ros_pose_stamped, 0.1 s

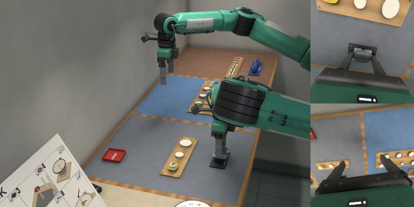R 695 -118 205, 0 0 -100, 0 -100 0, 110. L 448 117 53, 0 0 -100, -8 -100 0, 60. Base. Camera 322 1285 820, 26 -85 -45, -96 -27 -4
right_pose: {position: {x: 0.6949, y: -0.1177, z: 0.2053}, orientation: {x: 1.000, y: 0.000, z: -0.001, w: 0.001}}
right_gripper: {position: 0.1100}
left_pose: {position: {x: 0.4479, y: 0.1168, z: 0.0535}, orientation: {x: 0.999, y: -0.038, z: 0.000, w: 0.002}}
left_gripper: {position: 0.0595}
base: {forward: 0.0000, left: 0.0000, turn_left: 0.000}

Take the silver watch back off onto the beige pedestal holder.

right_pose: {position: {x: 0.6952, y: -0.1179, z: 0.2050}, orientation: {x: 1.000, y: 0.000, z: -0.002, w: 0.001}}
left_pose: {position: {x: 0.4482, y: 0.1163, z: 0.0537}, orientation: {x: 0.999, y: -0.038, z: 0.000, w: 0.002}}
left_gripper: {position: 0.0355}
base: {forward: 0.0001, left: 0.0001, turn_left: 0.000}
